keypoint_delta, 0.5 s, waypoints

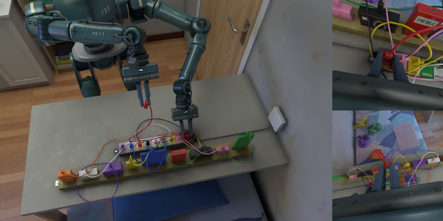R -68 687 465, 13 71 -69, -98 0 -19, 10. L 92 1004 511, 12 72 -68, -98 -1 -19, 23. Base. Camera 1052, 0 85 53, 100 0 0

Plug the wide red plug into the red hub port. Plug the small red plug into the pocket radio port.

R497499501491500498510500502 L499496504500500500500500500 B500500500
